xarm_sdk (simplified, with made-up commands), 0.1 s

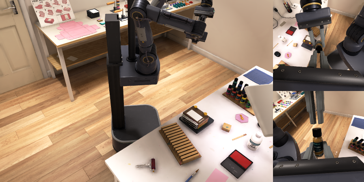R 346 -242 1226, 28 73 -62, 90 -42 -9, 27. L 375 -198 1280, -33 -53 -78, -80 60 -8, 9. Base. Camera -129 -1423 1826, 7 76 -64, 100 -9 0
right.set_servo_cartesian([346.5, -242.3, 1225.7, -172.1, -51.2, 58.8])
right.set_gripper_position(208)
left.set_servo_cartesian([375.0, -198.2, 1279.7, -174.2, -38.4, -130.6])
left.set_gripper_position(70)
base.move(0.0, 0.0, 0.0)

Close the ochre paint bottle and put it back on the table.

right.set_servo_cartesian([346.5, -242.4, 1225.8, -172.1, -51.3, 58.7])
right.set_gripper_position(165)
left.set_servo_cartesian([397.8, -165.2, 1300.9, -174.2, -38.5, -130.7])
left.set_gripper_position(278)
